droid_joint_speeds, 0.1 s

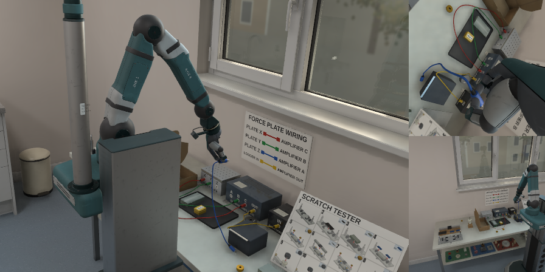R joints 99 12 136 7 -90, -37 -402 359, -65 -23 -73, 75 -37 -55, 2, tips 18 34 106, 19 58 108, 7 45 63. Torso joints 872. Base. Camera -1092 573 1012, 72 -59 -36, -62 -79 6

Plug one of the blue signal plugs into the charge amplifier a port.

[0.11, -0.32, 0.07, 0.51, 0.03, 1.00, 0.000, 0.000, 0.000, 0.000, 0.000, 0.000, 0.000, 0.000, 0.000, 0.000, 0.000, 0.000, 0.00]
